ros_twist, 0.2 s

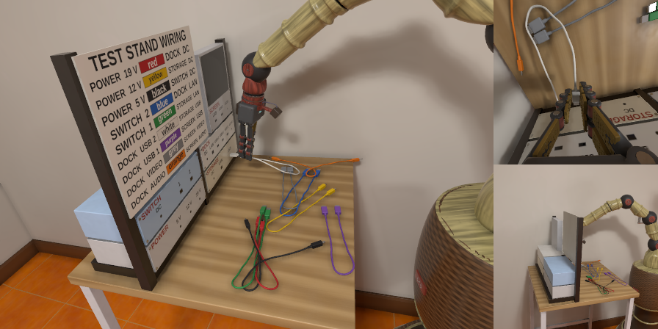R 651 -327 97, 20 -7 -98, 37 93 1, 15. Base. Camera 515 573 549, 14 -87 -48, -99 -10 -10

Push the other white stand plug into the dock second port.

twist: {linear: {x: -0.202, y: 0.028, z: 0.088}, angular: {x: 0.01, y: -0.03, z: 0.37}}
gripper: {position: 0.000}
cmd_vel: {linear: {x: 0.000, y: 0.000}, angular: {z: 0.00}}
